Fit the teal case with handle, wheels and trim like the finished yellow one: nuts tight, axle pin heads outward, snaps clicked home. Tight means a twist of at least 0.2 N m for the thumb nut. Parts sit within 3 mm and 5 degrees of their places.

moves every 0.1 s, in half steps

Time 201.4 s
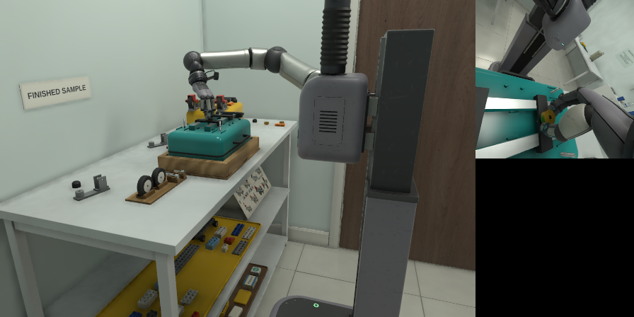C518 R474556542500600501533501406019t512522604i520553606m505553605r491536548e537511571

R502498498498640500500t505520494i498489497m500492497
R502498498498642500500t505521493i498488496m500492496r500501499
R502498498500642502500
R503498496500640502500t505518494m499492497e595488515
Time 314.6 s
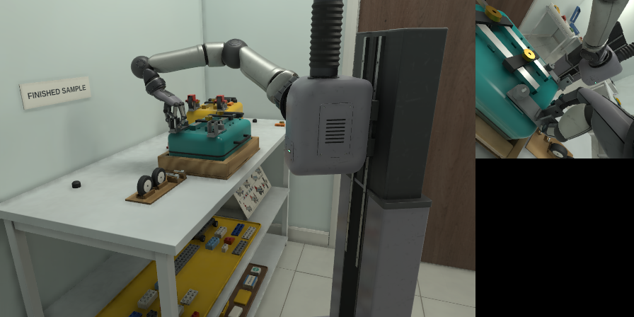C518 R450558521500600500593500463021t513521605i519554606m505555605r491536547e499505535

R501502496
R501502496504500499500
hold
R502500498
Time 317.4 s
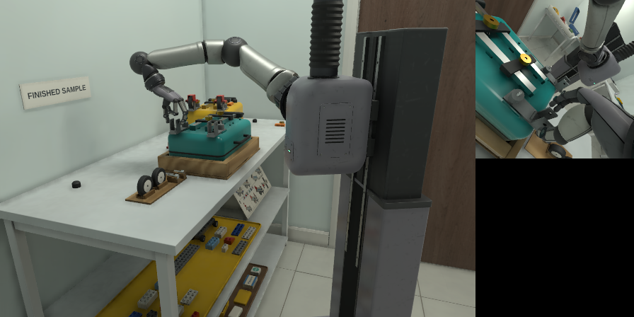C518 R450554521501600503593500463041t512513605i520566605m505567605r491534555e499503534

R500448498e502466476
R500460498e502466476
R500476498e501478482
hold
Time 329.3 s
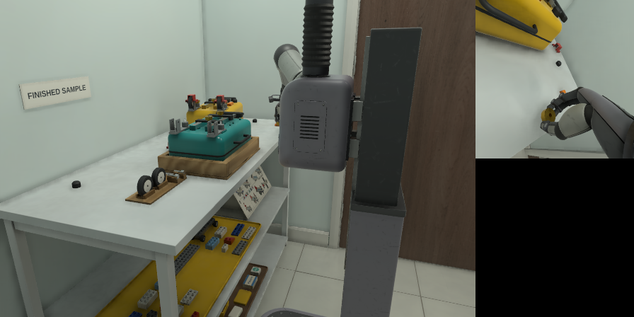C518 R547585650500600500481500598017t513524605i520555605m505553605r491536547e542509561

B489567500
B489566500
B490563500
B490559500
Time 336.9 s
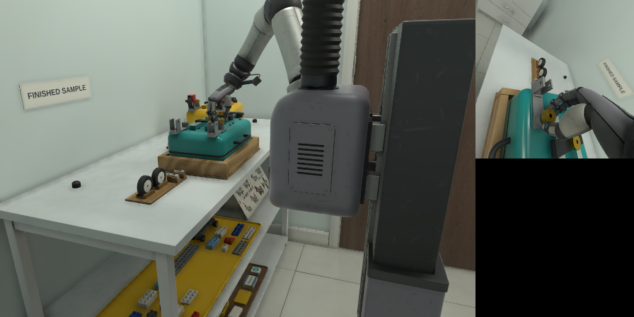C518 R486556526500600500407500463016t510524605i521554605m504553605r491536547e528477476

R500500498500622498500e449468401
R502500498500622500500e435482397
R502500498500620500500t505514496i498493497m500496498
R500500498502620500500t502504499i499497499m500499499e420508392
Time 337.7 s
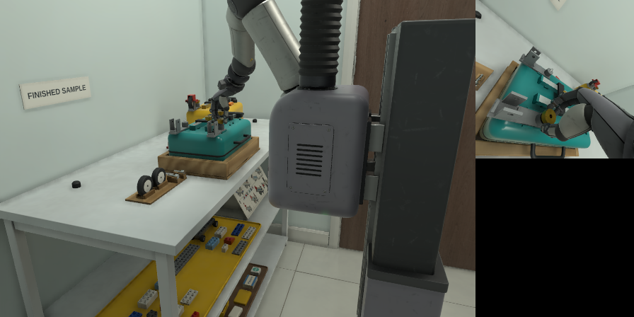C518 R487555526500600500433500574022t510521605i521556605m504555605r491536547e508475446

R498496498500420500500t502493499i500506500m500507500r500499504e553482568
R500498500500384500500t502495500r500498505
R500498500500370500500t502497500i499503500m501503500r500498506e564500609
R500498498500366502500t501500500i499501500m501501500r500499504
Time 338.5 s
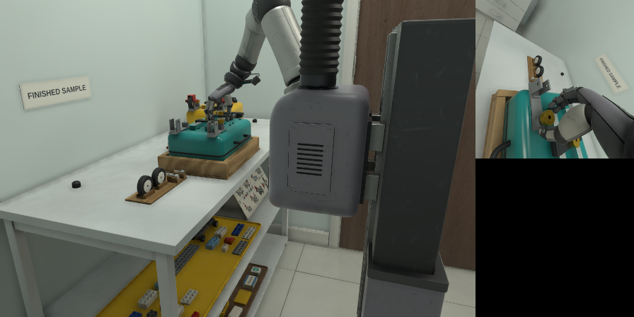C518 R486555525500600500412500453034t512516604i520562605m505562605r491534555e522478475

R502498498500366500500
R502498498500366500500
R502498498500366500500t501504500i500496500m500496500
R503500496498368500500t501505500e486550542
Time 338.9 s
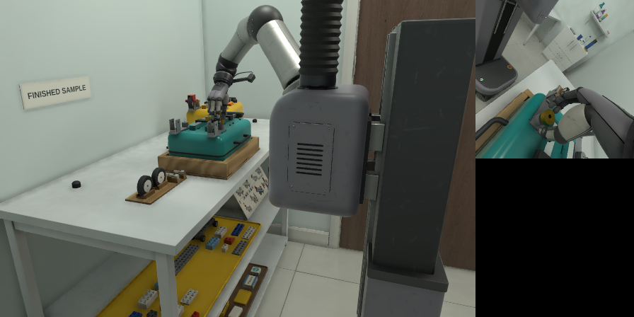C518 R486555526500600501470501405032t512517604i520562605m505561605r491534555e519487485

R501498496498374500500i500495500m500495500e501544539
R500498500500410500500t500504500i500495500m500495500
R502496500t500499500i500496500m500495500
Rt500502500i500499500m500499500
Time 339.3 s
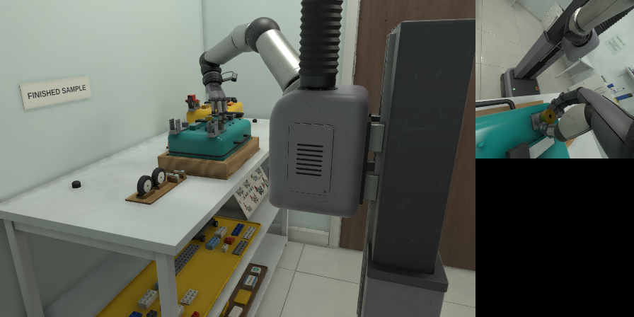C518 R486555525500600500526500404022t513521604i520556605m505555605r491534555e518493490

Rt500507498i499497499m500498499r500500499
Rt501514497i499494499m500495498r500500497
R500498500500500500500t501510498i499496499m500496499
R500498498i500495498m500496498r500500498
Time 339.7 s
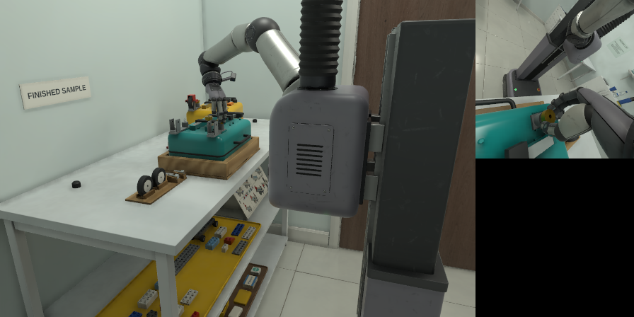C518 R486555526500600500528500404019t513524604i520556605m505555605r491534553e518493490

Rt501511497i499493498m500493498r500500498
Ri499492498r500500498
Rt501512497r500500498
Rr500500498
Rr500501498
Rt501513496r500501498
hold
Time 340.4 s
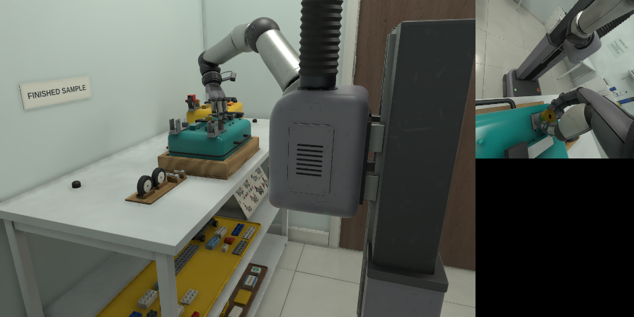C518 R486555525500600500528500404018t513523604i520555605m506554605r491535548e518493490

Rt501514496m499493497r500501499
Ri499492498r500501499
R502498500t501514496
hold
hold
Rt502515495i499491497m500492497
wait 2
R502498498500542500500t503523492i498486496m500488495
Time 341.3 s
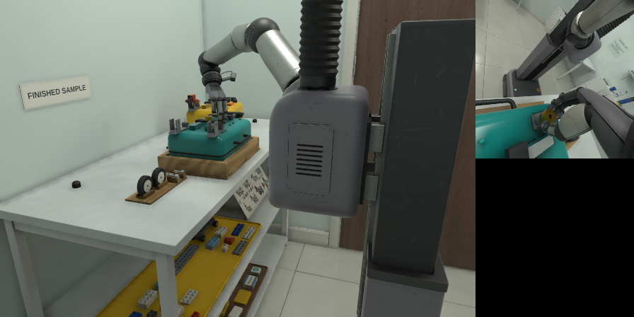C518 R486555526500600500528500404018t513524604i520555605m505554605r491536547e518493490

R502498498500586500500t504530487i498483494m500485493
R502498498500620500500
R502498498500632500500i498483494m499485493
R500498498500636500500t505526489i497485495m498486494
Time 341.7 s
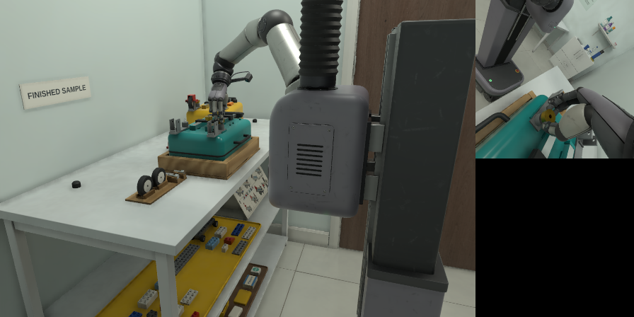C518 R486555526500600501465501406016t510525604i521554605m506554605r491536547e526488490

R500498498500638500500t506523492i497488496m499488495e548438450
R500498498498638500500t506519494i498490497m500491496e506434424
R500498498500636500500t505516495i499491497m500493497e466438405
R500498500500636500500t504513496i499493498m499494498e444448392
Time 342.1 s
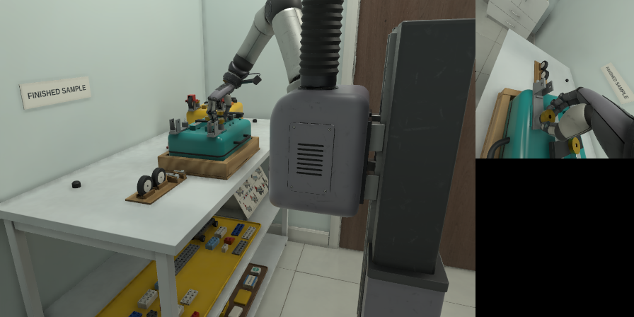C518 R486555526501600500409500459017t512523604i520554605m505553605r491536547e530478479

R500498500502636500500t504512497i499494498m499495498e431462386
R500498500502636500500t503512497e431474386
R500498498502636500500t502511498i499495499m500496499
R500498498500636500500t501504499i500498500m500499500e428500383
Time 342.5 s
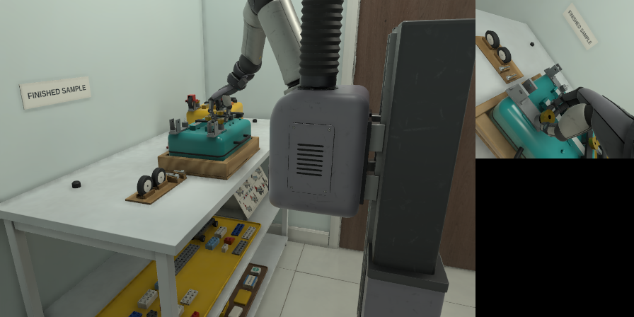C518 R486555526501600500406501535018t512522605i520554605m505553605r491536547e519472460

R500498498500628500500t500500499i500501500m500501500
R500500498502592500500t500498500i500502500m500502500
R498500498502544500500t500497500i500503500m500503500
R500500498500476500500t501496500i500505500m500504500e516494521
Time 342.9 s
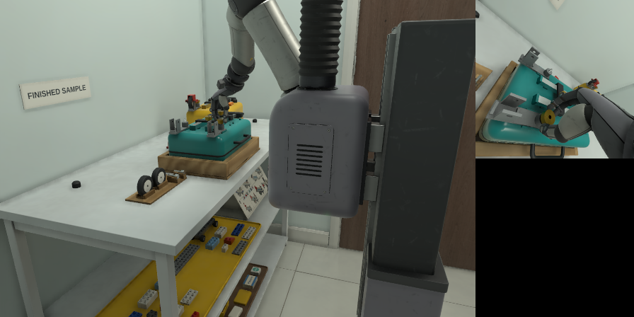C518 R486555526501600500433500574024t511520604i520557606m505556605r491536547e509475446

R500498498500420500500t501495500i500506500m500507500r500499504
R500498500500384500500t501497500r500498505e569486600
R500498500500370502500m501504500r500498506
R500498498500366502500r500499504e549516611
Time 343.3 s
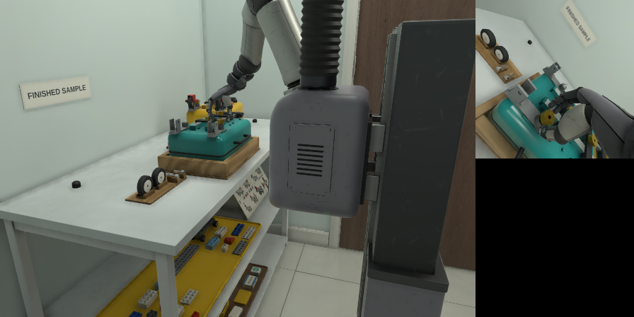C518 R486555526501600500402501520033t512516604i520562605m505562605r492534553e518473459

R500498498500366502500r500500503
R503500496500366500500e517540597
R502500498500366500500
R502500498500366500500e492556578
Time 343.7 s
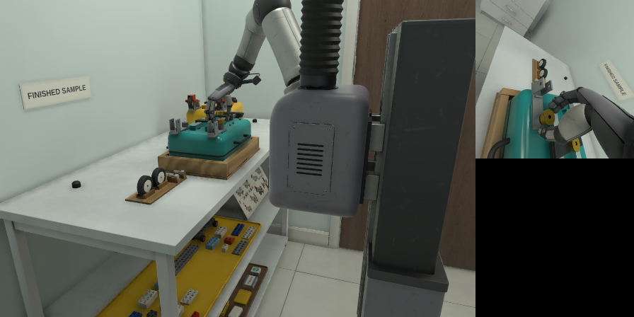C518 R486555526501600500416501445034t512516604i520562606m506562605r491534555e522478475

R502498498500366500500
R502498498500366500500e468560553
R502498498500366500500t500504500i499495500m500496500
R501498496498366500500t500505500i499494500m500495500e479552539
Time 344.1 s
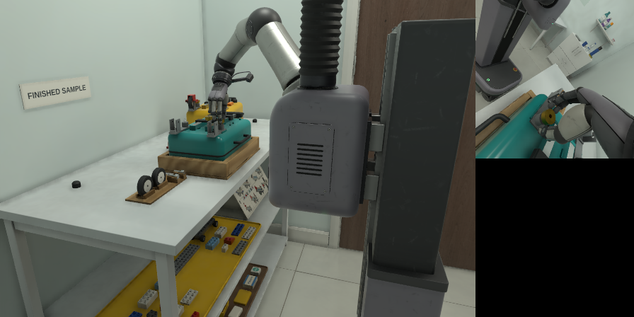C518 R486555526500600501470501405032t512517604i520561606m506561605r491534555e518487485

R501498496498374500500t500505500i500494500m500495500e497542538
R502496500498410500500t500504500i500495500m500495500
R502496500500452500500t500504500m500495500
Rt500504500i500499500
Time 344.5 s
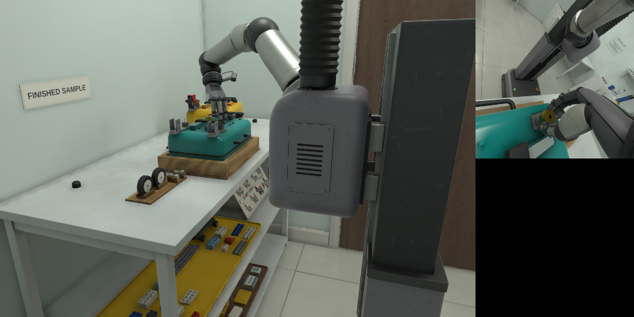C518 R486555526500600500526500404021t513522605i520556606m506556606r491534555e518493490

Rt500506499i499495499m500497499
Rt502519494i498488496m499491496r500500498
Rt503530487i498482493m499486493
Rt503526489i498484494r500500498
Ri498483494r500500498
Rt502522492i497485496m500489496r500500498
Rt502515495i498489497m500492497r500500498
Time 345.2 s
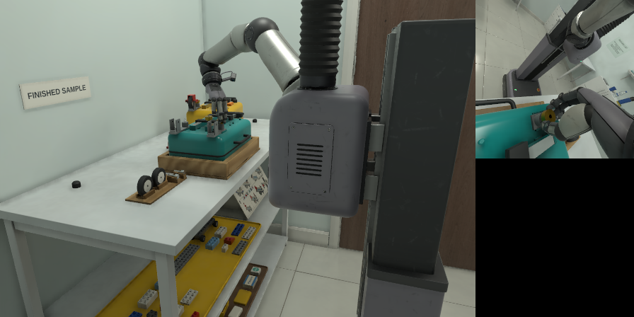C518 R486555526500600500528500404017t512524604i521554606m505554605r491534551e518493490

Rt501513496i498490497m500493498r500500498
Rt501510497i498492497m500495498r500500498
Rt501507498i499493498m500496499r500501498
Rt501507499i499494499m500497499r500501498
R500498500502522500500t501510498i499492498m500495498
R500498500502564500500t502516495i498489497m500493497r500501499
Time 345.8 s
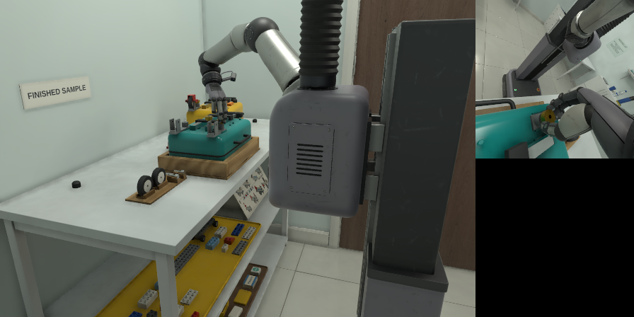C518 R486555525500600500526500403018t512523604i521555606m505554605r491535548e518493490

R502498500502602500500t501513496i498491497m500494498r500501499
R502498498500624500500
R500498498500632502500t503512497i498490497
R500498498498636502500e556444461
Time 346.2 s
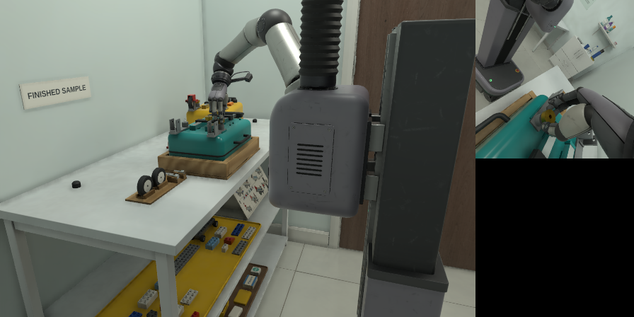C518 R486555526500600501464501407018t511524604i520554606m505554605r491536547e527487488

R500498498498636502500t504513496m500493497e535438443
R500498498498636500500m500494497e493438417
R500498500500636500500i498492497m500495498e457444399
R500498500502636500500t503515496i498492497e445454390
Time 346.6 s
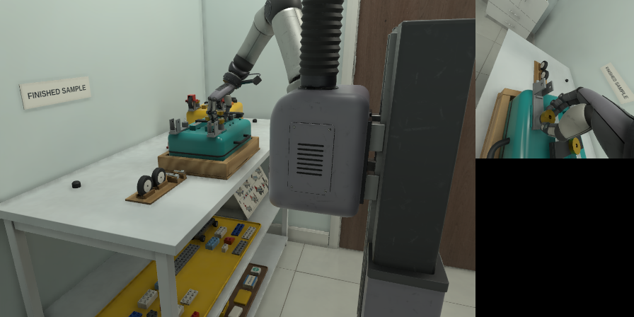C518 R486555525500600499413500450018t512523604i520553606m505553605r491536547e528477477

R500498500502636500500t504518495i498490497m500494498e437466387
R500498500500634500500t504521493i499489496m500492497e425482385
R500498500500634500500t502511497i499494498m500496498
R500498498500634500500t500499500i499500500m499500500e412514380
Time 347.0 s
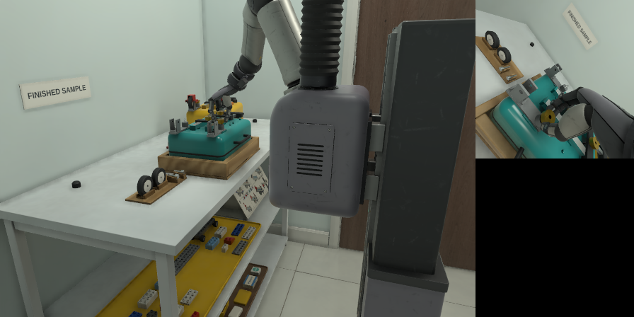C518 R486555526500600500406501535017t511523604i520553605m505553605r491536547e517473458

R500498498502612500500t500498500i499502500m500502500
R500498498502570500500t500497500i500503500m500503500
R500498498502510500500t501496500i500504500m500504500
R500498500500446500500t501494500i500507500m500507500r500499502
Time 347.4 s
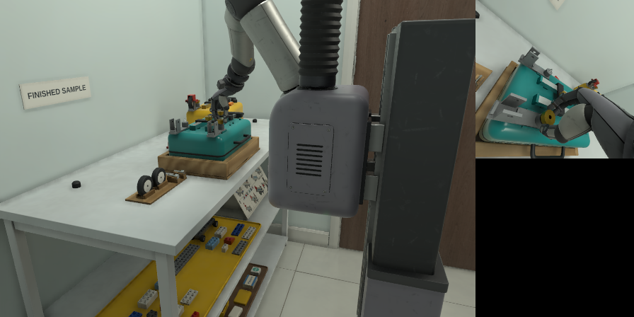C518 R486555525500600500432500574025t511519604i520557606m505556605r491536547e508475446

R500498500500400500500t501497500r500499504e565480589
R500498500500374500500r500498505
R500500498500366502500r500499505e557508610
R501500496500364502500r500499504
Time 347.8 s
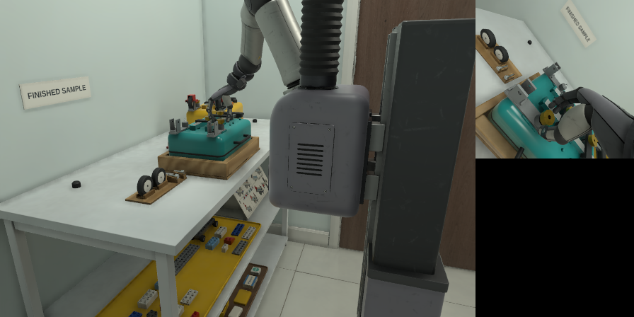C518 R486555526501600500402501520033t512516604i519562605m505562605r492534553e518473461

R503498496500366500500e527534600
R502498498500366500500
R502498498500366500500r500500501e499552583
R502500498500366500500
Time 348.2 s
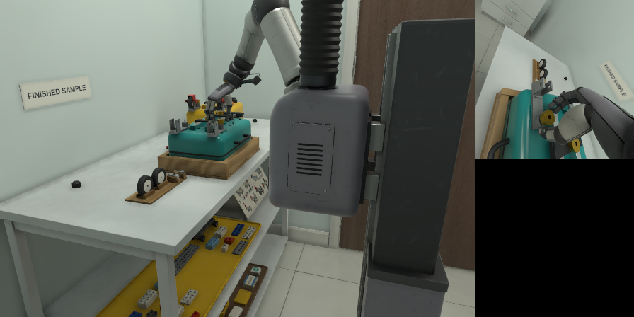C518 R486555526500600500417501445033t512516604i519562605m505562605r492534555e521479477

R502498498500366500500e475560559
R502498498500366500500
R500498498498366500500t501505500i500495500m500495500e480554543
R500500498498366500500e498546544
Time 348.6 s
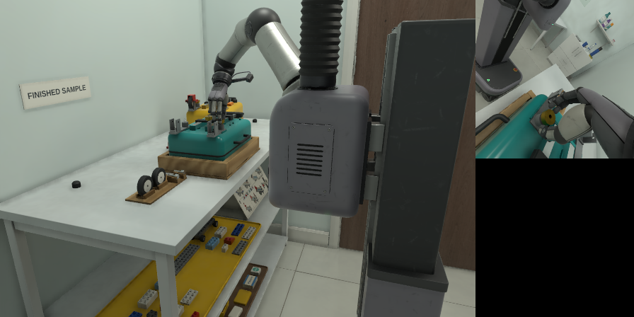C518 R486555525500600501480501402031t512517604i519561606m505561605r492534555e517489486

R502498500500390500500i500494500m500495500e510534536
R502496500500432500500t500504500i500494500m500495500
Rm500496500
Rt500504500i500499500
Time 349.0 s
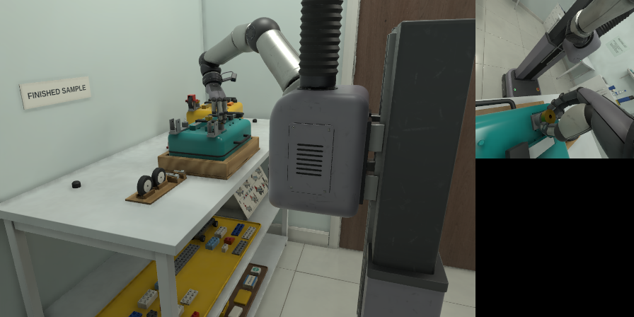C518 R486555525500600500528500404021t513522604i520556606m505555606r492534555e518493490

Rt500506499i500495499m500497499
Rt501519494i499488496m500491496r500500498
Rt503530487i498482493m500485493
Rr500500497
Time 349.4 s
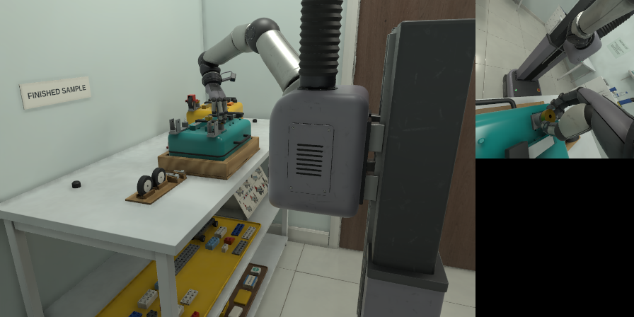C518 R486555526500600500529500404017t513524604i521554606m505554605r492534554e518493490

Rt503527489i497483494m499486494
Rt503525489r500500498
Rt503522491i497486495m499489495r500500498
Rt503518494i498488496m500491496r500500498
Rt503514496i498490497m500493497r500500498
Rt503513497i498491498r500501498
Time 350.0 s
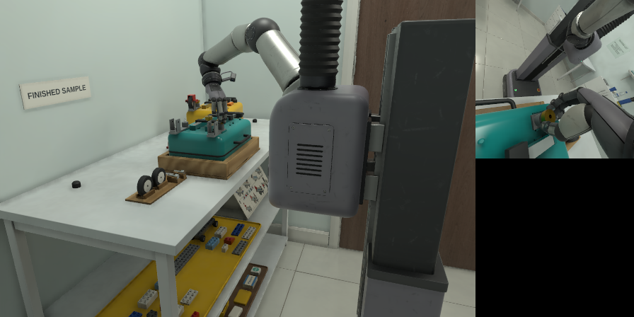C518 R486555526500600500528500404017t512524604i521554606m505554605r492534550e518493490

R502498498502506500500t503511497i498492498m500495498r500501498
R502498500502542500500t503511497r500501498
R502498500502584500500t503510497
R502498498500616502500t503513496i499491497m500493497r500501499
